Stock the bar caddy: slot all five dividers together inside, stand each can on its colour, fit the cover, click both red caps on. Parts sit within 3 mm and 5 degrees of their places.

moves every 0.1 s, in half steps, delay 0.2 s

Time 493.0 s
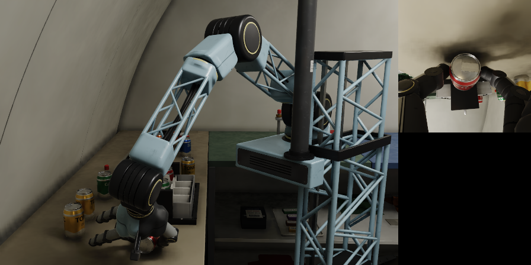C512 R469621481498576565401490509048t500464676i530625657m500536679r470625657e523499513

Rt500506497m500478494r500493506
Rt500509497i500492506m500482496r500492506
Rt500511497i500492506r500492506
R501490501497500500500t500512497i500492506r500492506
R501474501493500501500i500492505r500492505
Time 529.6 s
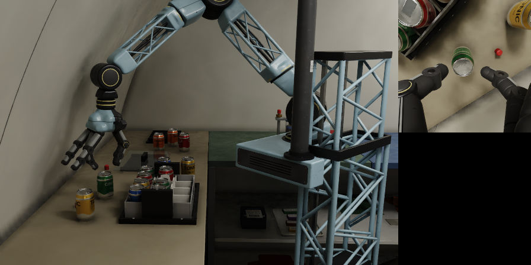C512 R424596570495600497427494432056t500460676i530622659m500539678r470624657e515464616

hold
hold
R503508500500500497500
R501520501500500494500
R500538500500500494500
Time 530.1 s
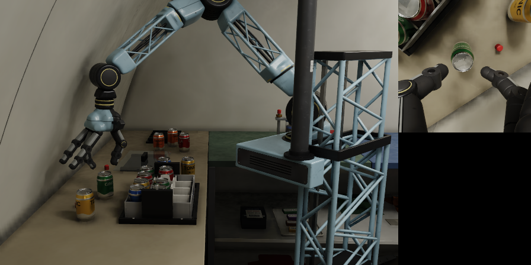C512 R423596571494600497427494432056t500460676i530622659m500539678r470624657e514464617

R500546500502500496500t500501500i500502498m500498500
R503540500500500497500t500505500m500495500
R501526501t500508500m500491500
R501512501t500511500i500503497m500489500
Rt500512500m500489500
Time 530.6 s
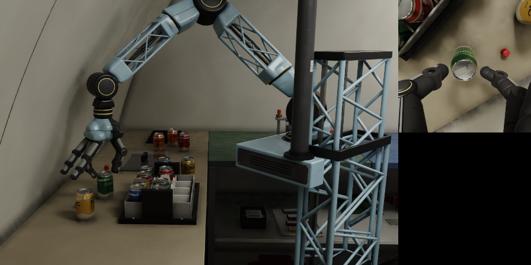C512 R423604571498600498427497432053t500461676i530621660m500537678r470624657e509469617

Rt500501500m500496499
R500502500t500504498i500501499m500490496r500496504
Rt500508497i500497503m500484494r500493506
Ri500493505r500493506
Rt500510497i500492506m500484496r500492506
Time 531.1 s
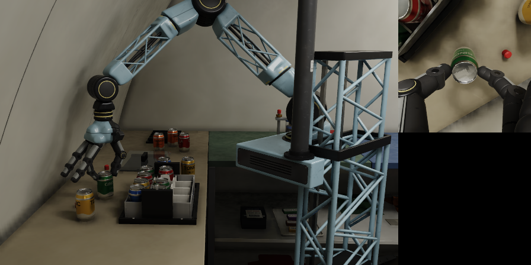C512 R423606571498600498427497432043t500465676i530620661m500532678r470624658e509469617

R500492500i500492506r500492506
R501478501i500492505r500492506
R513456502i500495504r500492505
R532436505500498500500i500497502r500492505
R555424508500494500500i500496502r500494504
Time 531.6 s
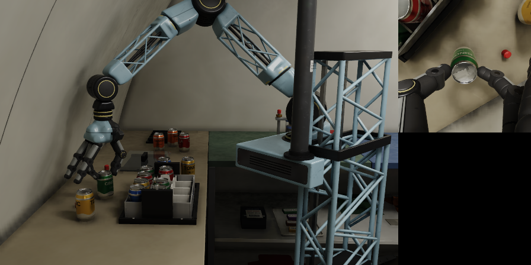C512 R423604571498600498427497432042t500466676i530609669m500531678r470612668e509469617

R573424513500492500500i500498501r500494504
R583428515500490500500i500498501r500496502
R587432516500490497500i500497501r500499500
R593444516500490497500
R600462518500490497500i500497502r500498501
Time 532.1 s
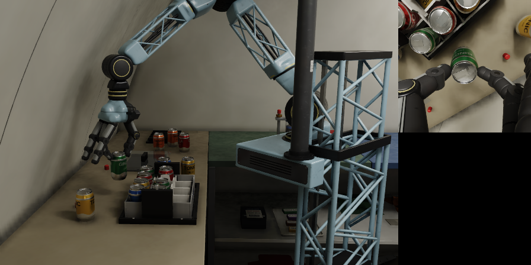C512 R437587573497600498431496428042t500466676i530604672m500531678r470601674e527455618

R607480519500488497500i500495502r500496502
R610492519500488497500
R610500519500488497500i500498501
R610500519499488499500i500498501r500498501
R607504519499488499500
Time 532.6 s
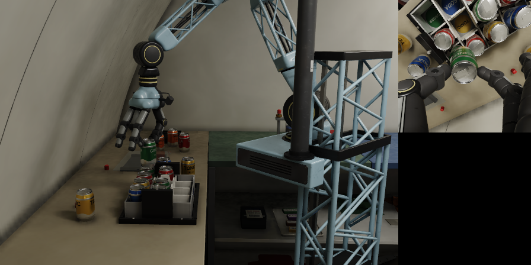C512 R462579578497600497438496422042t500466676i530597676m500531678r470599675e551442616

R603514518500490497500
R580524514500492497500
R548528510500494497500
R520522503
R506512500
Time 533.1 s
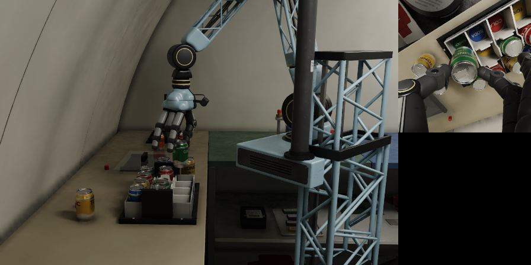C512 R487582582498600497446496416042t500466676i530595676m500531678r470597676e572435607

hold
hold
hold
R497512500
R496528501
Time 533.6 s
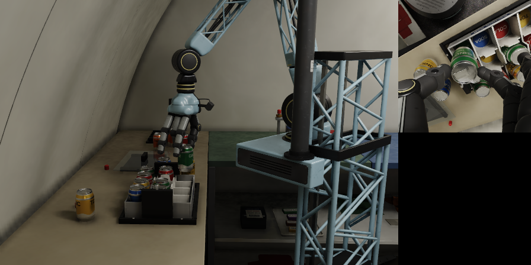C512 R490585582498600497447497415042t500466676i530595676m500531678r470597676e571435608

R496554501
R497570500
R500574500
R501564501
R501544501
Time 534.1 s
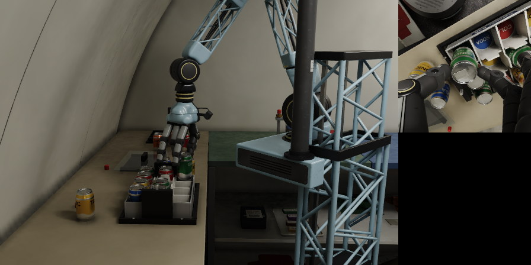C512 R489594582499600497447497415042t500466676i530595676m500531678r470597676e561438613

R500526500t500508498m500488497
R500510500t500503499m500496499
Rt500499500m500501500
hold
Rt500499500
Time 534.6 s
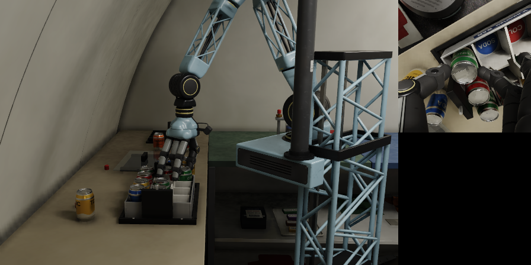C512 R489605582499600497447497415043t500465676i530595676m500532678r470597676e551442616

Rt500499500m500501500
Rt500497500m500503500
Rt500496500m500503500
R500490500t500497500i500502499r500502499
R500474500t500499500i500515492r500514492
R503458506500494500500t500498500i500522487m500503500r500517490e542486501
R502452517500484500500i500521486r500516490e552484505
R502462534500468500500i500514490m500502500r500513490e545488515
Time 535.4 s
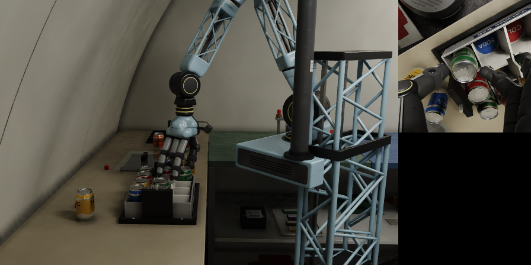C512 R489603582499600497447497416052t500461676i530600674m500536678r470601674e553441616

R502480551500452500500i500509493r500510492
R503496564499438499500r500505496
R504502571499434499500i500502498r500505496
R504502571499432499500r500504496
R504502571501432499500i500502498
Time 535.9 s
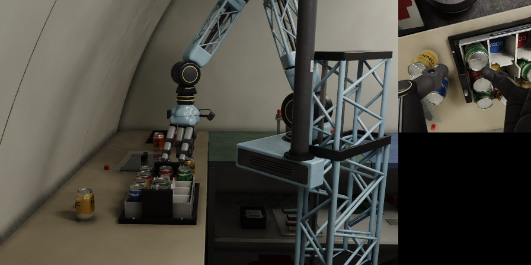C512 R489595592499600497476496403056t500460676i530624658m500538678r470621661e562439621

R503502569501432499500r500503497
R503502569500434500500r500505496
R504502560500444500500
R503502544500458500500i500503497r500502498
R502500523501476499500
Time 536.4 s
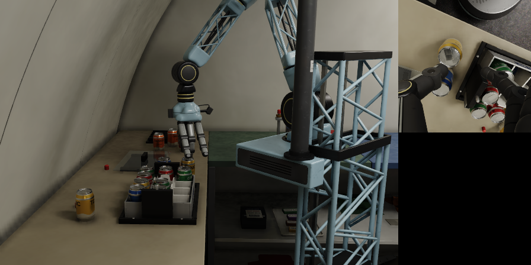C512 R490596609501600496534496406056t500460676i530623659m500539678r470622659e565442635

R501500510501490499500
hold
R500500500501500501500
hold
hold
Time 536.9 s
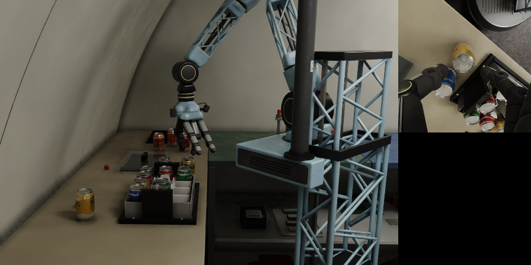C512 R491596616502600497553496415056t500460676i530622659m500539678r470625657e567444641

R500510500
R500522500
R499538499
R499546499t500501500i500502498m500498500
R499540501t500505500m500494500
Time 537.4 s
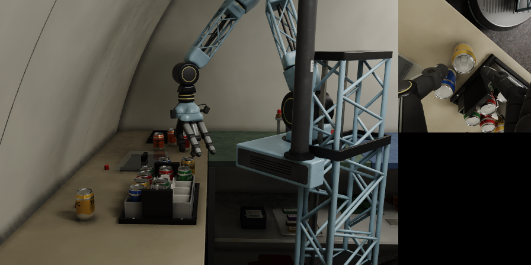C512 R491598616502600497553497415056t500460676i530622659m500539678r470625657e565444641

R501526501t500508500m500491500
R501512501t500511500i500503497m500490500
Rt500511500m500499500
Rt500501499i500503497m500494498r500499501
Rt500504498i500500499m500487496r500494505
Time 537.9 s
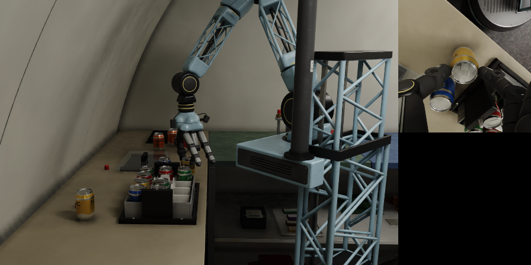C512 R491606616502600497553497415045t500465676i530621660m500533679r470625657e558448644

Rt500506498i500496503m500481495r500493506
Rt500508498i500494505m500484496r500492506
Rt500509498i500495504m500484496r500492506
R500492500i500496503r500492506
R500476500r500492505
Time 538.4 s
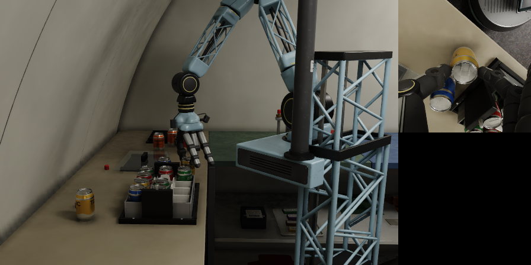C512 R491606616502600498553497415043t500465675i530613667m500532678r470616664e558448644

R500448500i500497502m500485496r500492505
R500418500r500492505
R499400496r500492505e573466461
R495400486499498499500i500499500r500492504e566470456
R488414467499496499500
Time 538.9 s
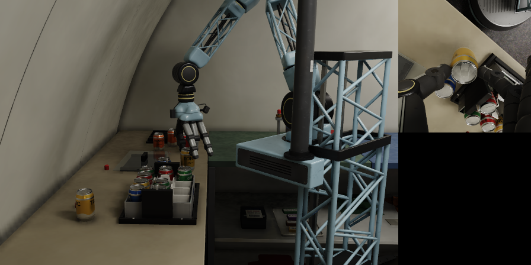C512 R490594616501600498553497415043t500465676i530608670m500532678r470604672e566444640

R475438433499492499500i500497502r500496502
R462458406500490500500i500494503r500496501
R457470394500488500500
R458478393500488500500e442514506
R461494393499488499500i500496502e420532538
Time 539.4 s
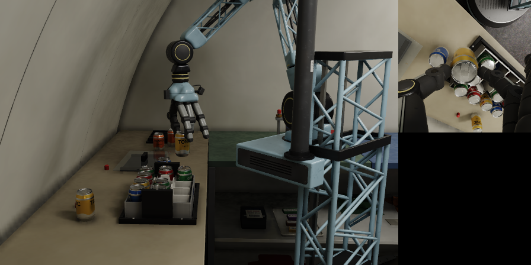C512 R485577601502600498558497418043t500465676i530603673m500532678r470595676e574439630

R461514399499488499500i500495502e400550560
R462526406499490501500e388562566
R465530412499490501500e387566553
R475532430499492501500i500498501e412546518
R481532454499494501500e445524492
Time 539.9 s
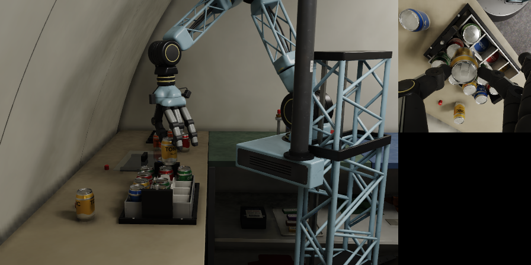C512 R475578576503600498565497424043t500465676i530596676m500532678r470594676e553447639

R495520477
R500506494
hold
hold
hold
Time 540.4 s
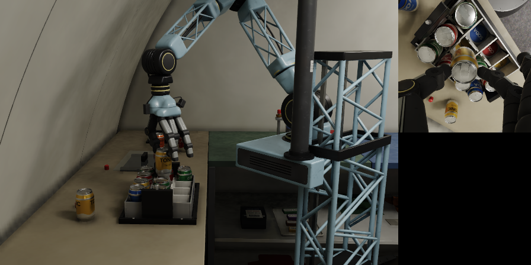C512 R472584567503600498568497427043t500465676i530594676m500532678r470594676e539454639

R500512497
R502530496501500501500
R502556496
R501572499
R500576500
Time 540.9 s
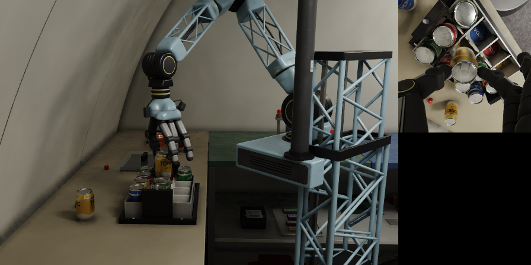C512 R472588567502600498568497427043t500465676i530594676m500532678r470594676e538455639

R500566500
R503546500
R501528501t500507498m500489497
Rt500502499m500496499
Rt500499500m500501500
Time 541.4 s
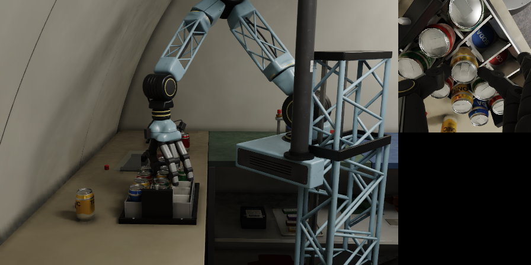C512 R472604566502600498568497427043t500465676i530594677m500532678r470594676e527461637

hold
Rt500499500m500501500
Rt500499500
Rt500498500i500504498m500503500r500504498
Rt500498500
R500492500m500502500
R500478500i500512493r500511494
R500464506500506500500t500498500i500519489m500502500r500518490
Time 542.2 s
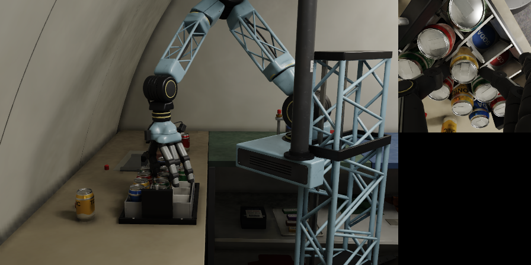C512 R472605567502600498568497427051t500462676i530597675m500536678r470597674e526461637

R501454516500514500500i500520488r500516491
R498458530500530500500i500514490m500502500r500515490
R498470547500546500500i500508493r500510492
R495482558500558500500r500508494
R494486564500562500500i500505496
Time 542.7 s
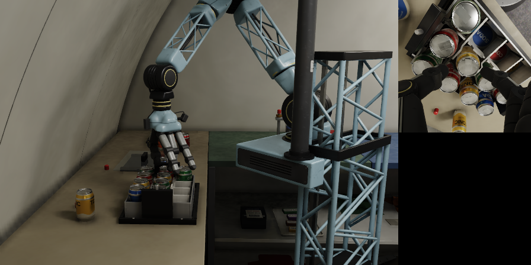C512 R472596571501600498557498418054t500460675i530620661m500538678r470619662e534456638

R496488562500562500500i500503497r500502498
R496494565500562500500i500504496
R496498565500562500500e530484496
R496502565500562500500e524488496
R496506562500562500500e520488492
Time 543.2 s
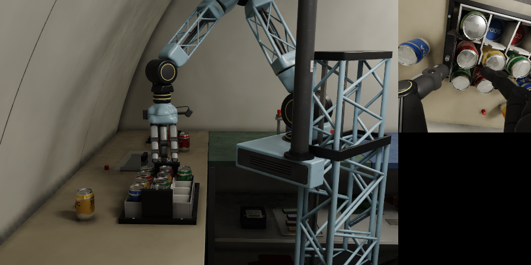C512 R471593586500600497506497400055t500460675i530623658m500538678r470624657e545450636

R496506562501564501500e517488489
R496506562501564501500e516490490
R497506564501562501500
R496506562501560501500
R496506559501558501500
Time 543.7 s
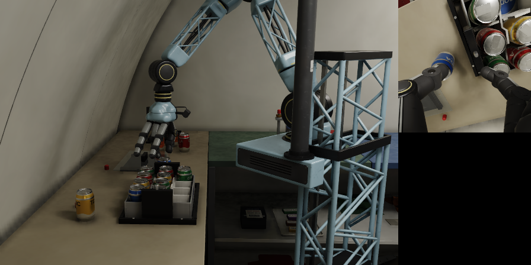C512 R469595602499600497452497412055t500460675i530625657m500538678r470624657e550447634

R496504551500550500500
R498502538500536500500
R498502521501522501500
R500502508
hold
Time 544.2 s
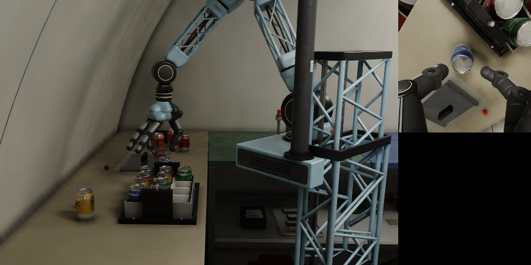C512 R468596615498600497420496440055t500460675i530625657m500538678r470624657e552446633

hold
hold
R501508499
R503520500
R501536501
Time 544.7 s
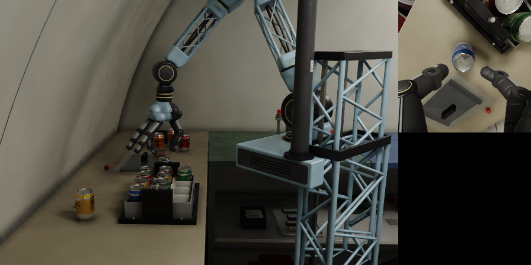C512 R468596615497600498419496441055t500460675i530625657m500538678r470624657e552445633

R500544500t500501500m500499500
R501540501t500505500m500495500
R501528499t500508500m500492500
R503512500t500510500m500489500
Rt500511500m500489500
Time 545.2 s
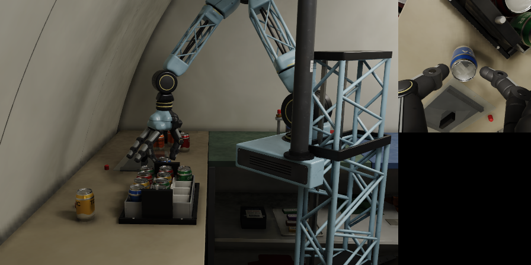C512 R468605616497600498419496441050t500462675i530625657m500536678r470624657e546449635

Rt500501500i500499501m500497499r500500501
R500502500t500504498i500495505m500491497r500496504
Rt500508497i500493506m500484495r500493506
Ri500493506r500493506
Rt500510498i500492506m500484496r500492506
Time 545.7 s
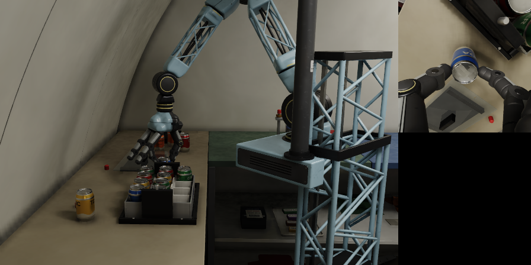C512 R469606615497600498419496441043t500466676i530622659m500532678r470623659e545449635

R500492500i500492506r500492506
R500476500i500492506r500492506
R502450493500492500500i500492505r500492505
R507426482500482500500i500492505r500492505
R513414468499472499500r500493504
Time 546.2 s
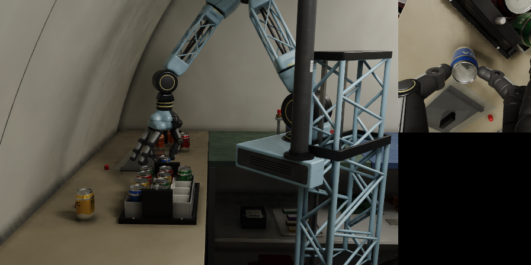C512 R469603615497600498419496441042t500466676i530610668m500532678r470611668e546448635

R518414461500464497500i500494503r500493504
R518420458500460497500
R516422457499458499500i500496502r500496502
R518432455499458499500i500496502r500497501
R516452457499458499500e534488481
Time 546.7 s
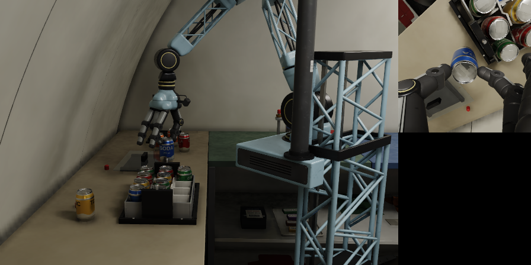C512 R472583607498600498439497421042t500466676i530600674m500532678r470600674e561441627

R516474457499458499500i500497501r500497501e519494493
R515490458499460499500
R518496455499460499500i500498501r500497501
R518500455499460499500
R518502458500458500500
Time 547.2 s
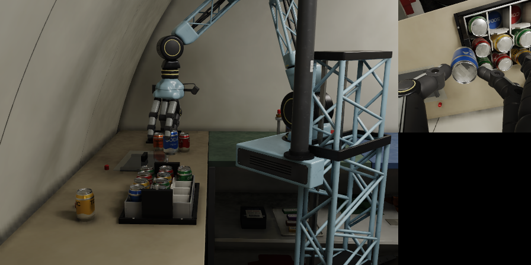C512 R477574596499600497471497404042t500466676i530596676m500532678r470596676e569438622

R518506458500458500500
R518510455499460499500
R516512457499460499500
R516512457499460499500
R518512455499460499500
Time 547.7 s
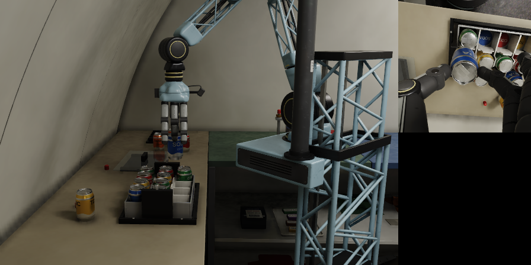C512 R481575584500600497507497400042t500466676i530595676m500532678r470594676e568438622

R518512455500458500500
R518512458499458501500
R518514458499460501500
R518520458499462499500
R515526464499466499500
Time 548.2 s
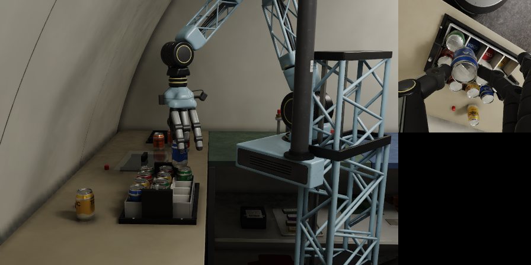C512 R486579573501600497542497409042t500466676i530595676m500532678r470594676e563440626

R510524473499474499500
R506516486500486500500
R502506493
hold
hold
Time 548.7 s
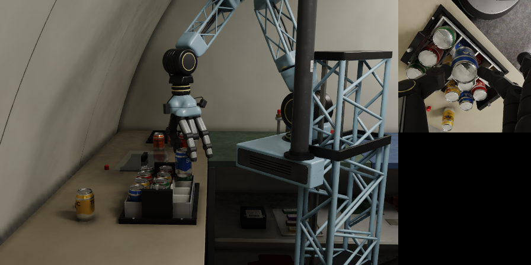C512 R488584567503600498561497421042t500466676i530595676m500532678r470594676e555443629

R500498503
R499500501
R500512500499498501500
R501528499500498503500
R503554500
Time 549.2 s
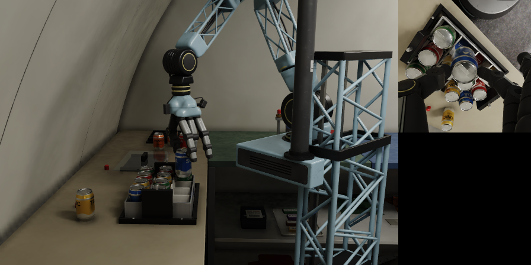C512 R488584566502600497561496421042t500466676i530595676m500532678r470594676e555443628

R501570499
R500574500
R499562501
R503544500
R503528500t500508498m500489497
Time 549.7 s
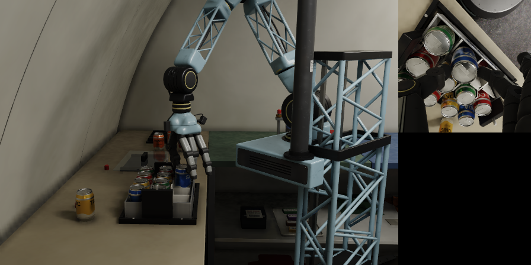C512 R488600566502600497561497421042t500466676i530595677m500532678r470594676e544448629

Rt500503499m500496499
R500500500t500499500m500501500
hold
Rt500499500
Rt500499500m500501500
Rt500497500m500503500
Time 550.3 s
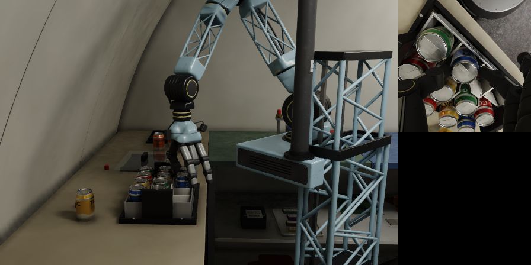C512 R489604566501600498561497421046t500464676i530595677m500534678r470594676e539450628

Rt500496500m500503500
R500492500t500497500i500502499r500502499
R500478500t500499500i500515491r500515492
R500460508500502500500t500498500i500519489m500502500r500520489
R501450521500504500500i500519488m500502500r500517490
R499456548500508500500i500515489r500514490
R498476579500514500500i500511492r500511491
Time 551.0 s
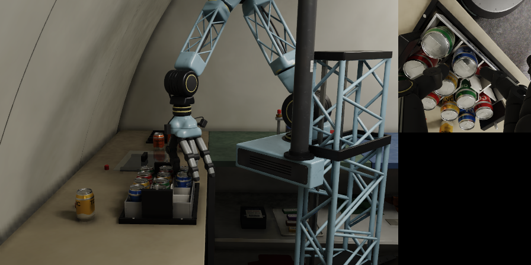C512 R488599567501600497561497421053t500461676i530610668m500537678r470610668e542448628

R499494603499518499500i500507494r500508493
R499502612499520499500r500505496e544498541
R498502613501520499500e542498538
R498500613503520500500i500501499e540498533
R499500615503520500500e539498529
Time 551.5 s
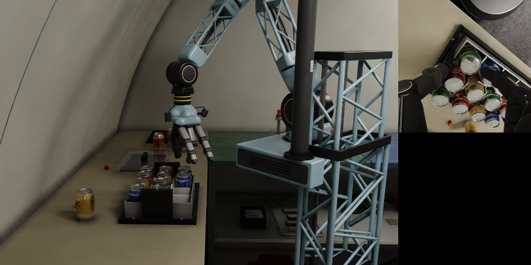C512 R488595589501600496550496413055t500460676i530624658m500538678r470624657e556445635

R499500615501520499500e536500529
R498500613501520499500e530504529
R498500613500522500500
R498502613501522501500
R498502613503520500500
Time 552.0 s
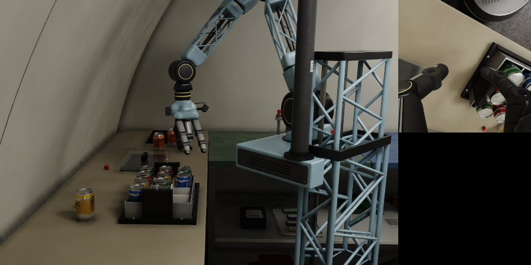C512 R487595618501600496534496406055t500460676i530624657m500538678r470625657e566445644

R496500612503520500500
R498500613501520499500
R499500615501520499500
R496500614501520499500
R495500613501520501500
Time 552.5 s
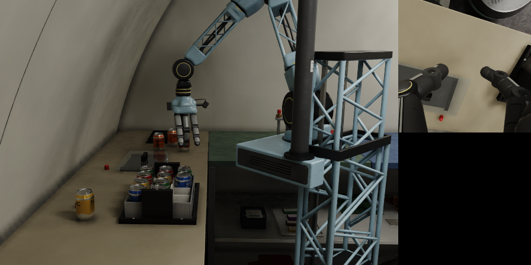C512 R486595647501600496516496401055t500460676i530624657m500538678r470625657e572448653

R498500613501520501500
R498502613503520500500
R496500612503520500500
R496500612503520500500
R498500613500520500500
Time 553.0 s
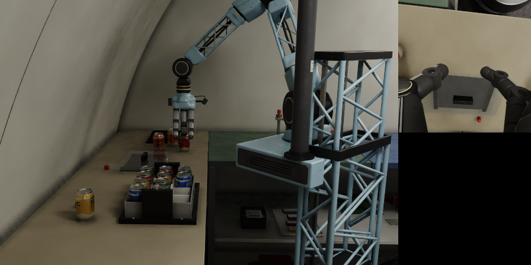C512 R486595675500600496499496400055t500460676i530624657m500538678r470625657e575453663

R498500613500520500500
R496502614503520500500
R496500612503520500500
R496500606503520500500
R498500593500518500500
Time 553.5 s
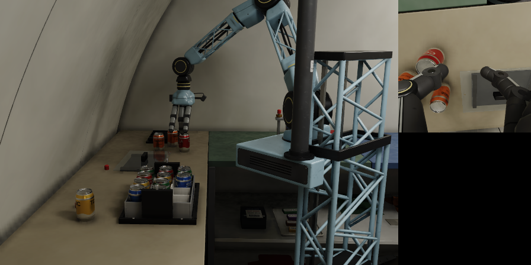C512 R485595704499600496482496402055t500460676i530624657m500538678r470625657e576460674

R500500566501512501500e499524528
R499500537503506500500e502516517
R500500514503502500500e500504506
hold
hold
